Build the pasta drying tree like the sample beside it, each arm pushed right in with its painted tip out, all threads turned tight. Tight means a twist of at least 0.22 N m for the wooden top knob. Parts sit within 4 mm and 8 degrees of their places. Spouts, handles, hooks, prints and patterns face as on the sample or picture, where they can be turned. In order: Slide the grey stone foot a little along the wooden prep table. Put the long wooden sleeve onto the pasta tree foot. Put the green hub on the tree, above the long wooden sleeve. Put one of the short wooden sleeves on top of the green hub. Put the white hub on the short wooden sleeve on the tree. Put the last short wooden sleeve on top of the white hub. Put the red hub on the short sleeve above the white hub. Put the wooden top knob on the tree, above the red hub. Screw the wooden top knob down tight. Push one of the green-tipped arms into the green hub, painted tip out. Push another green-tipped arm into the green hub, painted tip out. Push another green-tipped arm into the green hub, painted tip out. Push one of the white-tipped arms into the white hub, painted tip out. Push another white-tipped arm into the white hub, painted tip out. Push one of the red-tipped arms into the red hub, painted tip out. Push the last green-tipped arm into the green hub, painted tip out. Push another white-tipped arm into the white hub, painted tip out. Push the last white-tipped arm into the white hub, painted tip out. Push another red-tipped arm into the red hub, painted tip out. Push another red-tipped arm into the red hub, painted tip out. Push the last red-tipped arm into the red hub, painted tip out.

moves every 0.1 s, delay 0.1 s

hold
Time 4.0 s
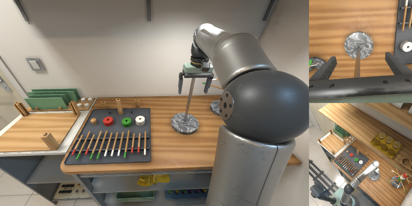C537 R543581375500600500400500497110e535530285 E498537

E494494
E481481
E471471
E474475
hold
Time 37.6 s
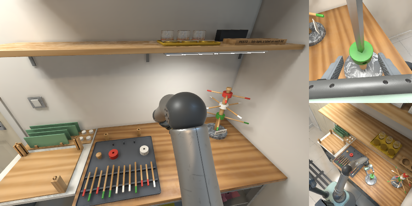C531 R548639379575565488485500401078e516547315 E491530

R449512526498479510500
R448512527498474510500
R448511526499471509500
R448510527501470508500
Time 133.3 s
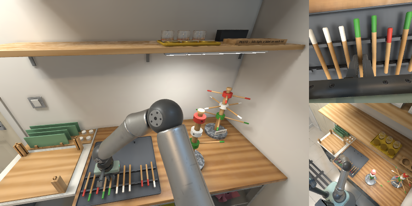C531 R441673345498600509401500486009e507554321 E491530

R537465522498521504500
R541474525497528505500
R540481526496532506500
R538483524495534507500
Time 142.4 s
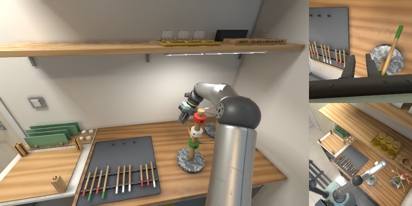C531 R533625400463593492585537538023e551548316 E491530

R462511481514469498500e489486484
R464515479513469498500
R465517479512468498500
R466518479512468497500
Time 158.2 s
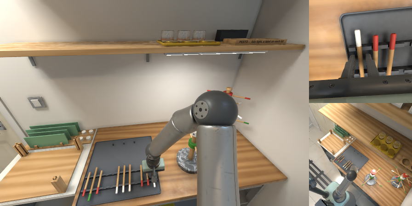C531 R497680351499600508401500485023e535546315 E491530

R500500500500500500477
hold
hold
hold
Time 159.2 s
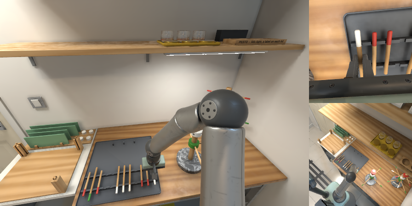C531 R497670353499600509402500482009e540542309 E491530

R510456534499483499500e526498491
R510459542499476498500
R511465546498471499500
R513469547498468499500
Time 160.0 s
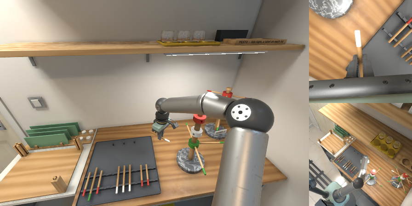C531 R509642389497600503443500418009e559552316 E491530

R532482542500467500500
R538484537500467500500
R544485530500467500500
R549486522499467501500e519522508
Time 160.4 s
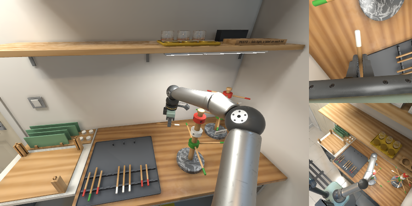C531 R527633408495600500497499400009e568565326 E491530

R552487512499467501500e521518503
R554489504500467501500e523512496
R555489495500468501500e525508489
R556490488500469502500e526505484
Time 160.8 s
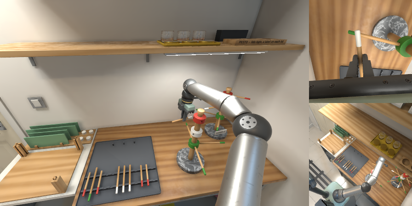C531 R548628411495600497540499408009e575571327 E491530

R556490481500474502500e528501478
R553490476500481501500e527498475
R540494477500489500500
R525497482500495500500
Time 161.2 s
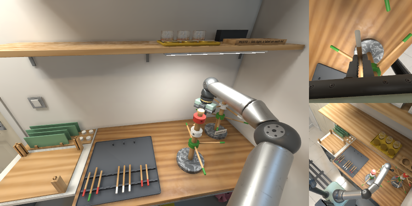C531 R572624402494600494569500428009e587572317 E491530

R511498490
hold
hold
hold
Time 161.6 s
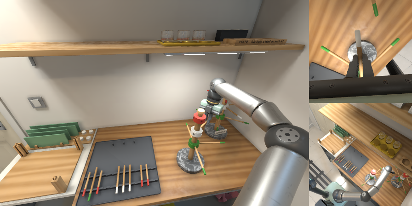C531 R576623398494600494571500429009e591570312 E491530

R497500499500499500500
R494500497
R494500496
R495500496500499500500
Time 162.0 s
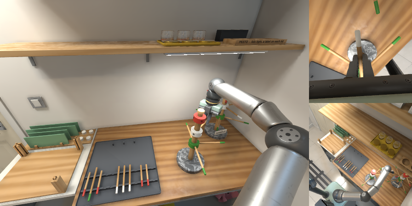C531 R575623397494600494572500430009e591570311 E491530

R492500499500493500500
R492500501500490500500
R501500494500507500500
R509500487500522500500e507493484
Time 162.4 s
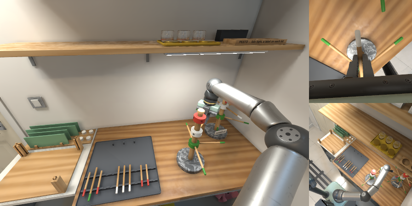C531 R573623396494600494573500431009e591568309 E491530

R499499497500502500500
R487500510499478501500
R495501502499495501500
R509500489500522500500
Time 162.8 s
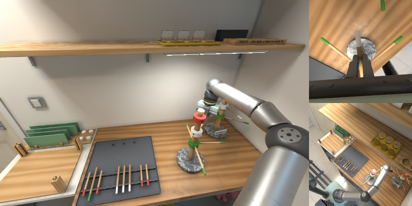C531 R572623395494600493575500434009e591569310 E491530

R501499496500505500500
R488499509499478500500
R495500502499496501500e501504503
R509500489501522501500e508494484
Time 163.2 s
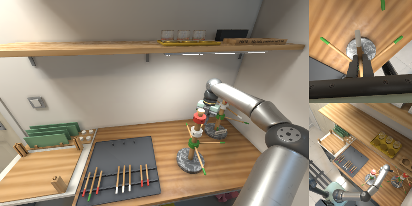C531 R571623396495600493578499437009e591569311 E491530

R501499496501505501500e503499496
R487500509499478500500e495509515
R495500502499495500500e498502504
R509500489500522500500e504491485
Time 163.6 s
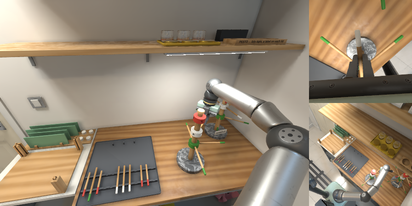C531 R572623395495600493575500433009e592569309 E491530

R501499496500505500500e502498496
R487500509499478500500
R495500502499495500500
R509500489500522501500
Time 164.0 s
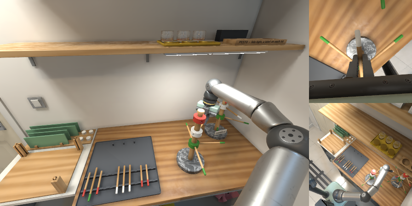C531 R571623395495600493578499437009e592569310 E491530

R500499496500505501500
R487500509499478500500
R495500502499495500500e500504503
R508500489501521500500e507495485
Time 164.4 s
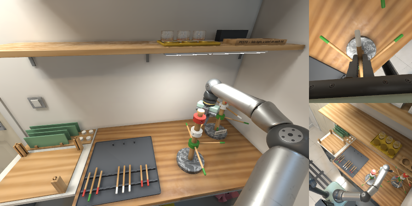C531 R571623394495600493574499433009e592569309 E491530

R500499496501505501500
R488500508499480500500
R495500502499495500500
R507500490500519501500
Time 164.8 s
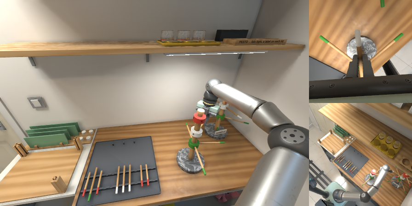C531 R571623394495600494574499433009e592568309 E491530

R500499496500504501500
R489500507499481500500
R495500501499495500500e500503504
R507500490500518500500e505495487
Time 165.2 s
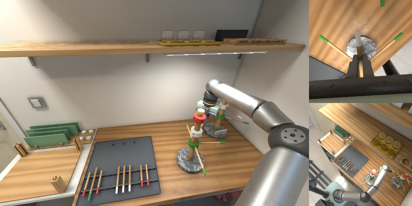C531 R571623394495600494574500433009e592568309 E491530

R500500496500504501500e502499497
R489500507499482500500e497508513
R495500501499495500500
R506499490500517500500
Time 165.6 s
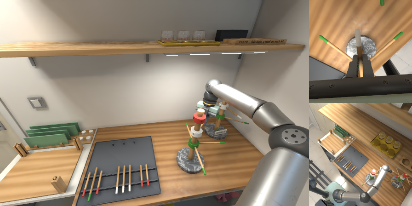C531 R571623394495600494574500433009e592568308 E491530

R500499495500504501500
R489500506499483501500
R495500501499496500500
R504499491500516500500
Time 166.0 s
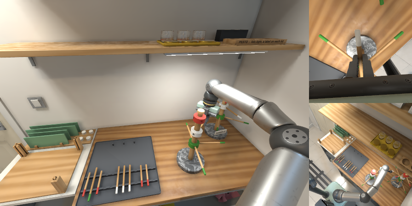C531 R570623394494600493576500435009e592568308 E491530

R500500495500503500500
R491500505499484500500e499509511
R494500501499496501500
R503500492500515501500
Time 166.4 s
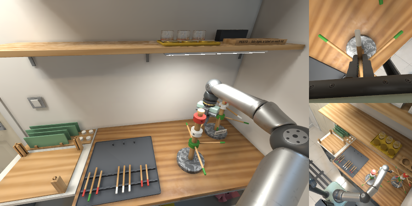C531 R570623393495600494575500434009e592568308 E491530

R500500495500502500500
R491500505499484500500
R495500501499497501500
R504500492500515501500
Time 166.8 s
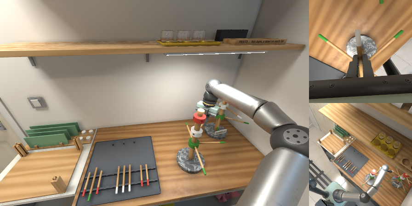C531 R569623393495600494575500434009e592568308 E491530

R501500495500504500500
R492500505499487500500e499507510
R494500506499491500500e500507509
R502500501500502500500
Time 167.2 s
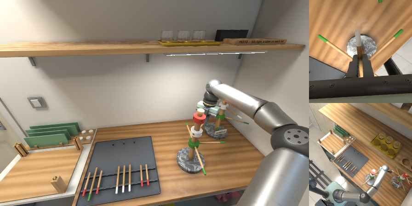C531 R570623393495600494575500433009e592568308 E491530

R503499498500505500500
hold
R501500500
hold
R501500500500500501514
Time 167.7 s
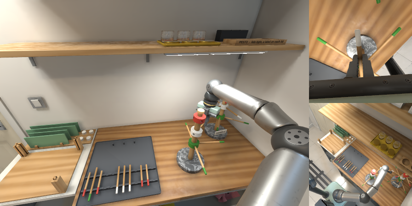C531 R571623393494600494572500430009e592568308 E491530

hold
hold
hold
hold
hold
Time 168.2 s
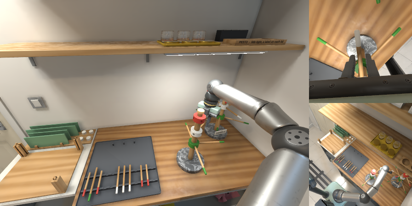C531 R571623393494600494572501430023e593568308 E491530

R500489501
R499477503
R490474510500501499500
R477476517500504499500
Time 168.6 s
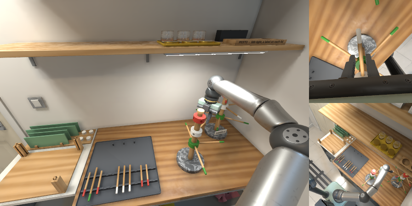C530 R570617395494600494571501430023e591567309 E491530

R461476521500510499500
R449477519500516499500e467495524
R442486510500523498500e470492515
R441497498500528498500
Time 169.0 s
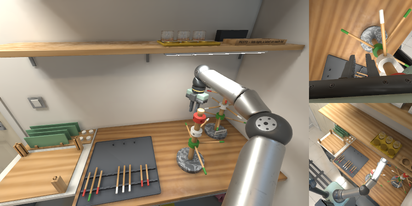C531 R551607402494600495557499418023e579564318 E491530

R443506487501530499500
R446514481501531499500
R451520476500532499500
R453524472500532499500e485481485
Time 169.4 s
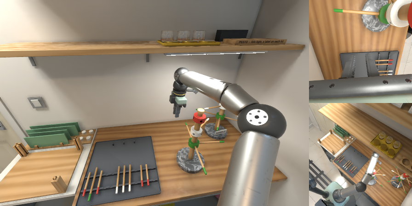C531 R526611396496600499514499401023e569556316 E491530

R457528470501532500500e485482485
R459530469501532500500e481482485
R461531468501532500500e478483487
R462532468501531500500
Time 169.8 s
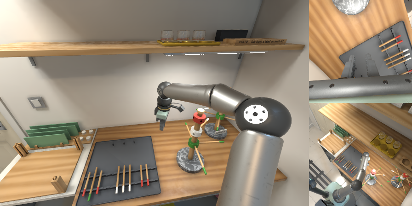C531 R505625381497600502459501409023e558546308 E491530

R463533468501531501500
R464534468501532501500
R465536467501532501500
R466537468501531502500
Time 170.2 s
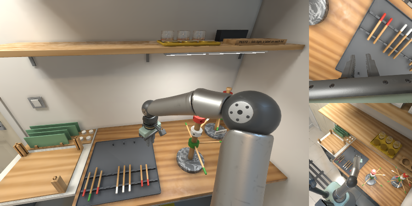C531 R491639368498600505425502434023e549541306 E491530

R466538469501530502500
R466539469501528502500
R465541469501523501500e468507513
R467541470501517501500e467510517
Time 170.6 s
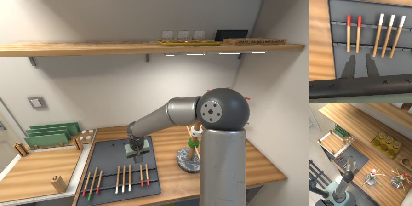C531 R473659353499600508403501476023e531541309 E491530

R474535477501510501500
R483524485500504501500
R492512493
R498504499
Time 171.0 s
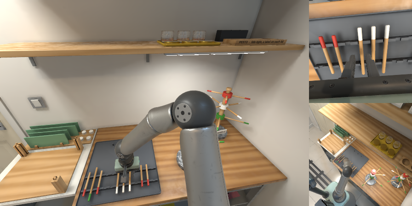C531 R465671345498600508401500485023e521545314 E491530

hold
hold
R499510501
R499520502
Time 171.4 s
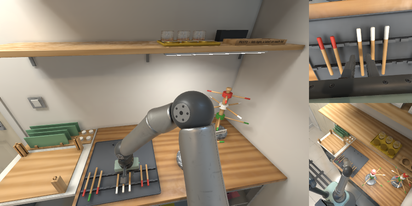C531 R465671346498600509401500485023e521545314 E491530

R499523502
R500519502
R500511501
hold
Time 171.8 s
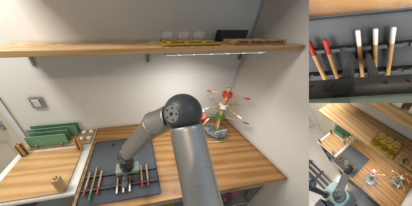C531 R465680346498600508401500484023e516550319 E491530

R501500500
R501500500500500500477
hold
hold
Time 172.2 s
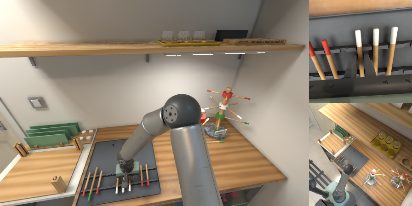C531 R465680346498600508401500484009e516550319 E491530

hold
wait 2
R501490500
R504480501
R517477503
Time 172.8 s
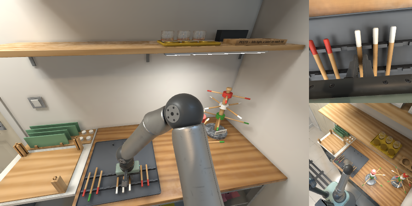C531 R466676346498600509401499484009e519548317 E491530

R533478506500498500500e531486484
R546475506500494500500e540484478
R553473506500492500500
R555472504499490500500
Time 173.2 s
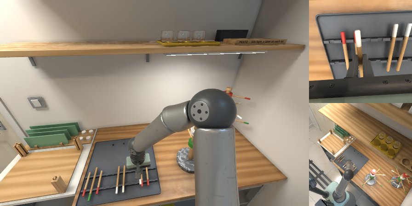C531 R484665349497600509403499477009e535540306 E491530

R555473502499488499500
R556474498500487499500e516483453
R557474495500487499500e496481446
R557473491499487500500e482483446
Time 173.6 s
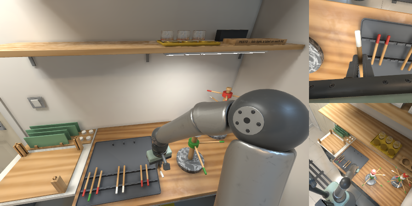C531 R509653348496600508409500459009e542532285 E491530

R556473488499487500500
R556475485500486500500
R556476484500486500500
R556475489500486500500
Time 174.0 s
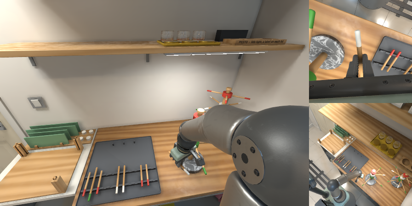C531 R532643343494600507417499444009e531529270 E491530

R557475498500487499500
R557477509500488499500
R556478519500490500500
R554479525500494500500
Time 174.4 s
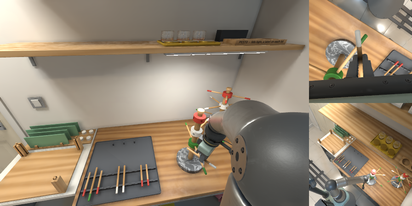C531 R560630345493600506430499428009e534528268 E491530

R549480527
R537485524
R524491519500500499500
R512495511
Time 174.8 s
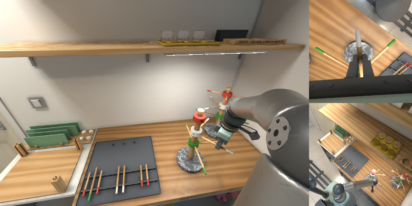C531 R576623355493600505432499427009e548531275 E491530

hold
hold
hold
hold
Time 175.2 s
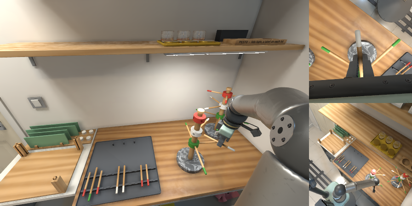C531 R577623356494600506432500427009e549531275 E491530

hold
R497500503500499500500
R495500506
R494500506
R495500505500499500500
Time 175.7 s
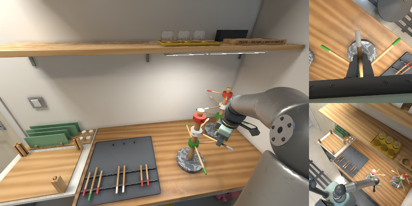C531 R576623358494600506432500426009e549531276 E491530

R498500508500493500500
R500500509500491500500
R494500499500508501500
R487500491501523500500
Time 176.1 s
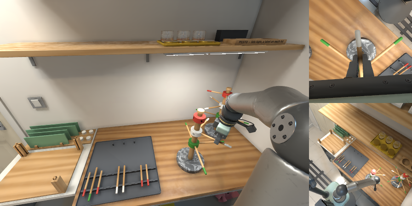C531 R575623360493600504439499421009e551532278 E491530

R497500502501502500500
R509500514500477500500e523507510
R501500505500495501500
R488500491501522500500
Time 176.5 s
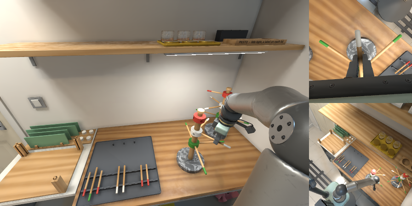C531 R575623361492600504440499420009e551532277 E491530

R496499499501505499500
R509500513500479501500
R501500505500496501500
R489500491501522500500
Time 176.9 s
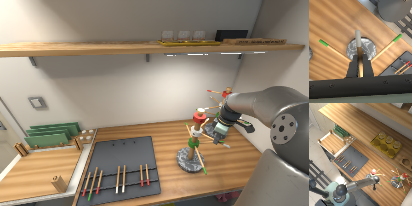C531 R574623361492600504439498420009e551532278 E491530

R496499499501505499500
R509500513500479500500
R501500505500496501500
R488500491501522500500
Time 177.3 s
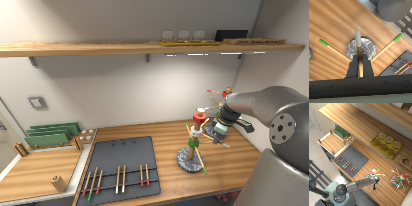C531 R574623361492600504439498420009e551532278 E491530

R496499499501505499500
R509500513500479501500
R501500505500496501500
R489500491501522500500
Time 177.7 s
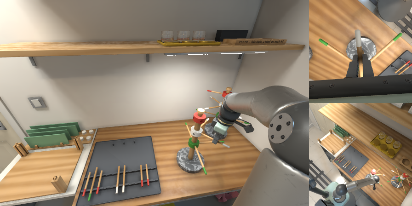C531 R574623361493600504439499421009e552532279 E491530

R496499499501505499500
R508500513500479501500e520506509
R501500505500496501500e507502501
R489500491501521500500
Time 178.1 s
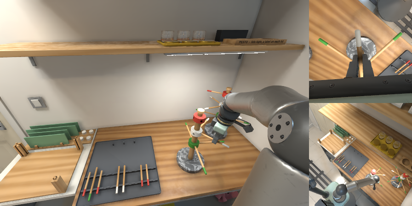C531 R574623362493600504439499421009e552532279 E491530

R496499499501505499500
R508500512500480500500
R501500505500496501500
R489500492501520500500
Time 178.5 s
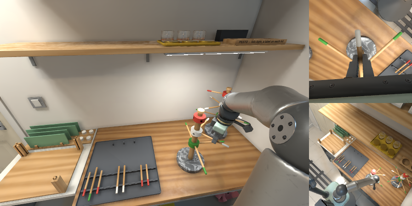C531 R573623362493600504439499421009e551532278 E491530

R495499500501504500500
R507500512500481501500
R501501505500496501500
R489500493501519500500
